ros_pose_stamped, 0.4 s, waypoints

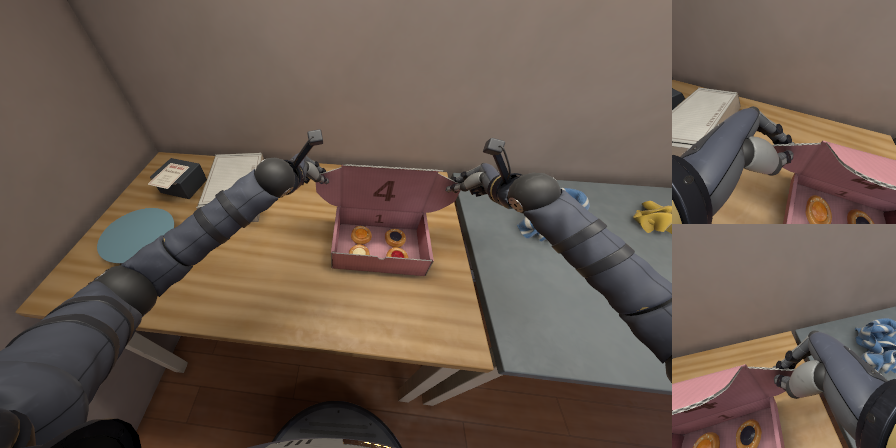R 648 -262 199, 38 54 -75, 82 -57 1, 0, tips 14 37 124, 25 47 125, 6 53 125, -10 41 57, -22 41 52. L 663 65 199, 34 -58 -74, -87 -49 -2, 0, tips 14 -38 124, 24 -48 125, 7 -53 126, -10 -41 57, -22 -41 52. Base. Head 3 50. Camera 127 4 656, 64 3 -77, 5 -100 0
right_pose: {position: {x: 0.6485, y: -0.2624, z: 0.1986}, orientation: {x: -0.826, y: -0.438, z: -0.316, w: 0.160}}
right_gripper: {position: 0.0000}
right_thumb: {thumb_x: 0.0140, thumb_y: 0.0372, thumb_z: 0.1244}
right_index: {index_x: 0.0247, index_y: 0.0474, index_z: 0.1248}
right_middle: {middle_x: 0.0061, middle_y: 0.0530, middle_z: 0.1254}
right_ring: {ring_x: -0.0102, ring_y: 0.0411, ring_z: 0.0570}
right_little: {little_x: -0.0216, little_y: 0.0407, little_z: 0.0518}
left_pose: {position: {x: 0.6635, y: 0.0650, z: 0.1986}, orientation: {x: 0.804, y: -0.475, z: 0.313, w: 0.174}}
left_gripper: {position: 0.0000}
left_thumb: {thumb_x: 0.0139, thumb_y: -0.0377, thumb_z: 0.1237}
left_index: {index_x: 0.0239, index_y: -0.0483, index_z: 0.1246}
left_middle: {middle_x: 0.0068, middle_y: -0.0532, middle_z: 0.1257}
left_ring: {ring_x: -0.0100, ring_y: -0.0411, ring_z: 0.0568}
left_little: {little_x: -0.0217, little_y: -0.0411, little_z: 0.0517}
base: {forward: 0.0000, left: 0.0000, turn_left: 0.000}
head: {pan: 0.052, tilt: 0.874}

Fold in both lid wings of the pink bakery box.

right_pose: {position: {x: 0.6279, y: -0.2475, z: 0.1975}, orientation: {x: -0.869, y: -0.316, z: -0.361, w: 0.123}}
right_thumb: {thumb_x: 0.0182, thumb_y: 0.0592, thumb_z: 0.1164}
right_index: {index_x: 0.0208, index_y: 0.0384, index_z: 0.1214}
right_middle: {middle_x: 0.0058, middle_y: 0.0433, middle_z: 0.1202}
right_ring: {ring_x: -0.0101, ring_y: 0.0429, ring_z: 0.0557}
right_little: {little_x: -0.0214, little_y: 0.0412, little_z: 0.0512}
left_pose: {position: {x: 0.6411, y: 0.0514, z: 0.1972}, orientation: {x: 0.854, y: -0.353, z: 0.356, w: 0.138}}
left_gripper: {position: 0.0006}
left_thumb: {thumb_x: 0.0175, thumb_y: -0.0565, thumb_z: 0.1167}
left_index: {index_x: 0.0217, index_y: -0.0416, index_z: 0.1217}
left_middle: {middle_x: 0.0048, middle_y: -0.0394, middle_z: 0.1187}
left_ring: {ring_x: -0.0099, ring_y: -0.0424, ring_z: 0.0560}
left_little: {little_x: -0.0214, little_y: -0.0415, little_z: 0.0513}
base: {forward: 0.0002, left: 0.0000, turn_left: 0.000}
